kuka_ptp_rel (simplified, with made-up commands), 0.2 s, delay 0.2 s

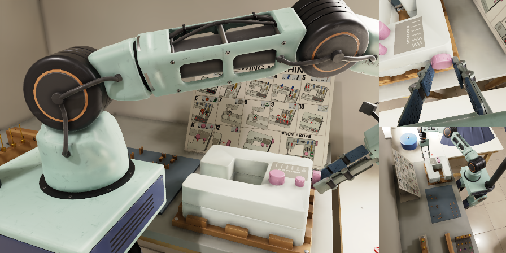R joints 70 75 27 49 -1 97 -143, 373 -375 61, -1 71 -71, 100 1 -1, 42. Torso joints 360. Base. Camera -327 -325 449, 86 35 -37, 37 -93 -2

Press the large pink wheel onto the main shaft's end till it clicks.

PTP_REL {A1 0.05, A2 -0.44, A3 0.06, A4 1.15, A5 0.01, A6 -0.60, A7 0.06}
GRIP(56.3)
